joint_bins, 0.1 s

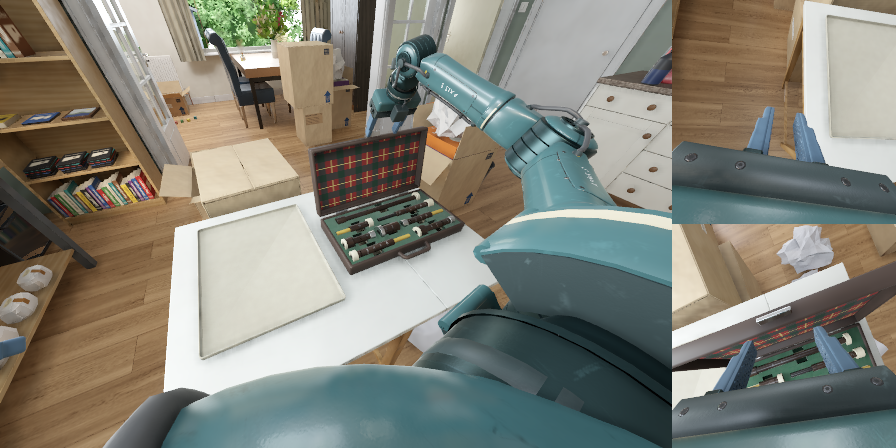R joints 86 67 -67 73 -109 82 22, 570 -534 289, 46 -15 -88, -31 -95 1, 72. L joints 28 65 -19 135 -119 81 32, 432 257 219, 58 -19 -79, -32 -95 -1, 25. Torso joints 356. Base. Head -35 43. Camera 98 -47 539, 60 -41 -68, -57 -82 0

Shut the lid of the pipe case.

130 124 129 119 131 129 117 168 128 128 128 128 128 128 128 59 128 128 128 128 128 128
